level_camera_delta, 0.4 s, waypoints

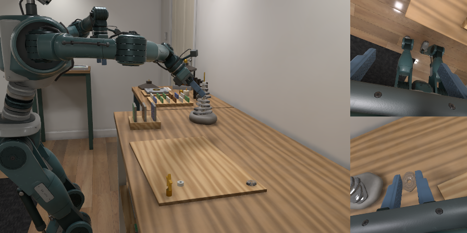R 105 224 1240, 70 71 3, 5 -1 -100, 24. L -336 136 1519, 0 100 0, 40 0 -92, 110. Base. Camera 387, 0 25 97, 100 -2 0

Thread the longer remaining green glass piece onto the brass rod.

R510435577501465500476 L500500500 B500500500
